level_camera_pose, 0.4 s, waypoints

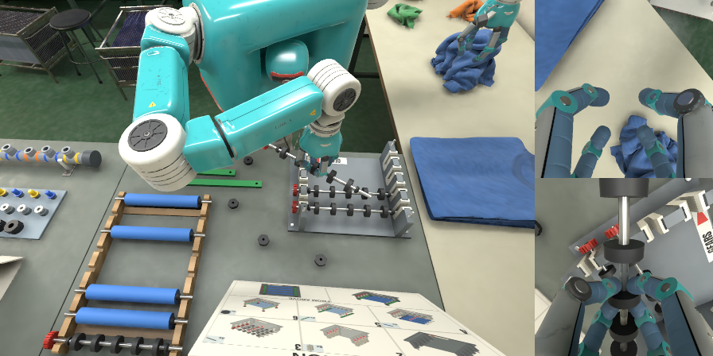R 95 495 366, -1 100 -1, 99 1 17, 11, tips 0 -12 123, 12 0 122, 0 12 123, -13 0 122. L 535 417 679, 0 100 -1, -100 1 10, 42, tips 0 27 123, 27 0 123, 0 -28 123, -27 0 123. Base. Camera 1417, -3 83 56, 100 3 0
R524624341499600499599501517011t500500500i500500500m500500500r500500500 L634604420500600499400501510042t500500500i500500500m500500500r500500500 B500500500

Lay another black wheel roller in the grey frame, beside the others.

R547623353499600499578501563000t500520488i473500482m500471480r525500483
